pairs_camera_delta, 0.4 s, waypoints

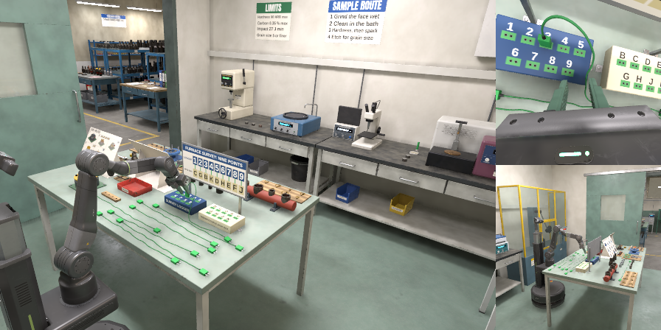R -351 148 1796, 33 69 64, 91 -4 -42, 34. Base. Camera 948, 4 -93 -36

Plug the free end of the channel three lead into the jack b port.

position x=+48 y=+31 z=-41 rotation rx=-20.2 ry=-13.2 rz=-10.9 | base forward=+0 left=+0 turn_left=+0.0
